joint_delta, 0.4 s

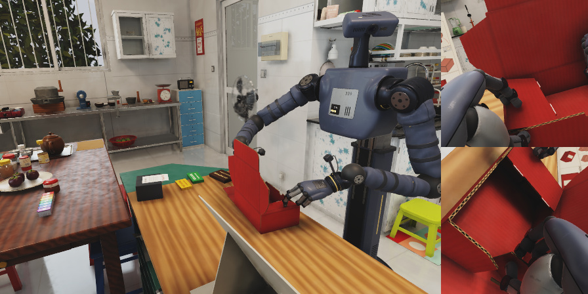R joints 44 39 -63 94 73 -52 -44, 517 -97 776, 17 -1 -98, 14 99 1, 0, tips 22 39 107, 19 52 109, 6 46 61, -10 43 56, -22 42 50. L joints -15 16 -12 125 19 -41 21, 451 107 823, 34 -47 -82, -92 1 -39, 40, tips 15 -23 124, 23 -71 124, 5 -86 124, -10 -40 63, -21 -39 56. Torso joints 679. Base. Camera 1055 768 1299, -42 -86 -29, -89 45 -3

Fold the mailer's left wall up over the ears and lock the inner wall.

R500494497493503498496500t501522484i505481485m500500501r500499500l500500501 L604519439495476304477492t501500500i501497501m500510501r500500499l500499500 B500500499
